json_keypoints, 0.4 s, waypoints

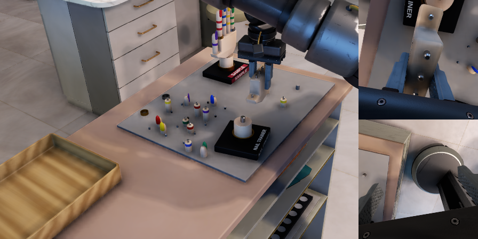R 400 -220 260, 0 0 -100, -68 -73 0, 110. L 427 207 148, 1 0 -100, 86 51 1, 28. Camera -331 851 708, 74 -38 -56, -51 -86 -8
{"right": {"points": [400.3, -220.5, 380.2, 444.4, -172.7, 260.2, 356.1, -268.1, 260.1]}, "left": {"points": [426.6, 207.1, 268.1, 448.1, 219.5, 148.3, 406.9, 194.8, 147.9]}}

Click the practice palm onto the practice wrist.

{"right": {"points": [399.7, -220.6, 380.4, 443.9, -172.9, 260.4, 355.5, -268.2, 260.3]}, "left": {"points": [398.6, 280.8, 275.9, 407.1, 286.9, 155.9, 390.5, 275.8, 155.8]}}
